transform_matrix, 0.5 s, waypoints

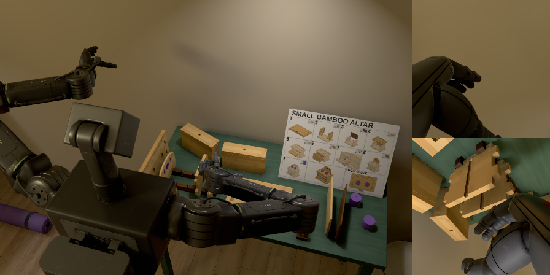R 511 -96 249, 96 27 2, -8 36 -93, 32, tips 13 17 104, 18 62 105, 3 62 105, -10 62 102, -23 64 92. L 539 272 620, 86 -27 -43, -41 -87 -28, 81, tips 13 10 103, 18 -89 104, 3 -89 105, -11 -90 102, -24 -88 86. Base. Camera -416 -428 1342, 66 25 -70, 30 -95 -6
right matrix: 0.255 -0.080 0.964 0.511 -0.892 0.365 0.267 -0.096 -0.373 -0.928 0.022 0.249; gripper: 0.032; thumb: 0.013 0.017 0.104; index: 0.018 0.062 0.105; middle: 0.003 0.062 0.105; ring: -0.010 0.062 0.102; little: -0.023 0.064 0.092
left matrix: 0.300 -0.407 0.863 0.539 -0.415 -0.870 -0.266 0.272 0.859 -0.278 -0.430 0.620; gripper: 0.081; thumb: 0.013 0.010 0.103; index: 0.018 -0.089 0.104; middle: 0.003 -0.089 0.105; ring: -0.011 -0.090 0.102; little: -0.024 -0.088 0.086
base: 0.000 0.000 0.000

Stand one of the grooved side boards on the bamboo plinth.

right matrix: -0.236 -0.232 0.944 0.499 -0.667 0.745 0.016 -0.056 -0.707 -0.625 -0.330 0.223; gripper: 0.033
left matrix: 0.298 -0.407 0.863 0.539 -0.415 -0.870 -0.267 0.273 0.859 -0.279 -0.428 0.620
